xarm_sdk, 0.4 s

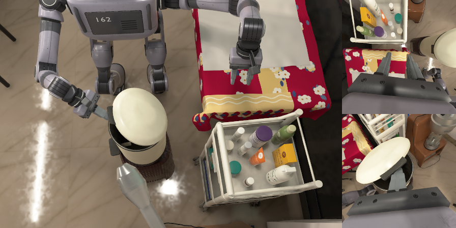R 541 -37 935, 31 66 -69, 91 -42 0, 0. L 488 445 1097, 29 3 -96, -13 -99 -7, 42. Camera 924 174 2014, -33 3 -94, 6 100 1
right.set_servo_cartesian([540.8, -37.4, 934.7, -180.0, -46.3, 65.0])
right.set_gripper_position(0)
left.set_servo_cartesian([488.2, 444.7, 1097.2, -176.0, -16.6, -8.5])
left.set_gripper_position(383)

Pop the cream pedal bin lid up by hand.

right.set_servo_cartesian([531.0, 41.5, 1004.5, -180.0, -50.7, 66.0])
left.set_servo_cartesian([551.8, 495.1, 1025.8, -176.2, -25.6, -2.3])
